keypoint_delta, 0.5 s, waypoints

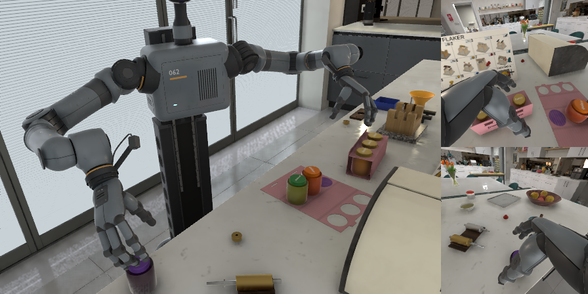R -178 466 534, 52 85 -2, -4 0 -100, 90, tips 17 -7 124, 28 100 125, 6 100 125, -17 100 121. L 386 422 1001, -29 87 -40, -80 0 59, 90, tips 17 7 124, 28 -100 125, 6 -100 125, -17 -99 121. Base. Camera 587, -2 45 89, 100 5 0

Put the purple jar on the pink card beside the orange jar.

R473505483506500499495500491t500499500i500500500m500500500r500500500 L500500500i500501500m500499500r500500500
